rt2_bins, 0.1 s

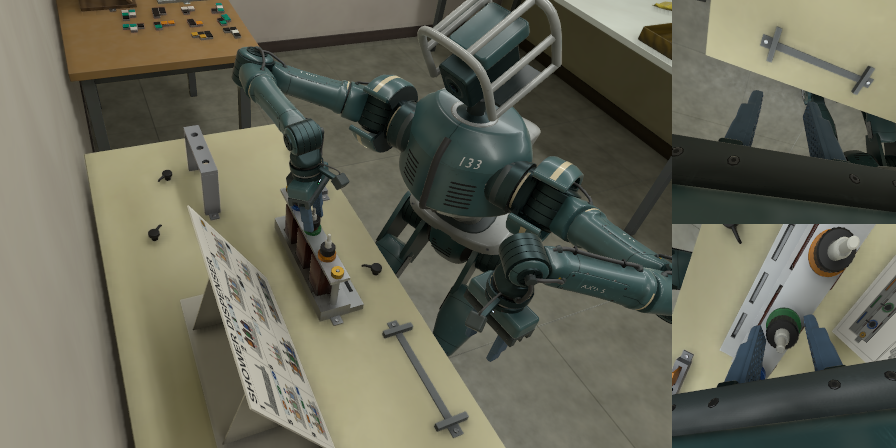R 340 -158 164, -6 16 -99, 94 34 0, 41. L 400 291 231, 0 -1 -100, -30 -95 0, 44. Base. Camera 1009 407 995, -58 -43 -69, -67 74 9

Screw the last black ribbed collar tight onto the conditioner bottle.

0 127 128 128 121 124 151 159 128 128 128 128 128 128 154 128 128 128
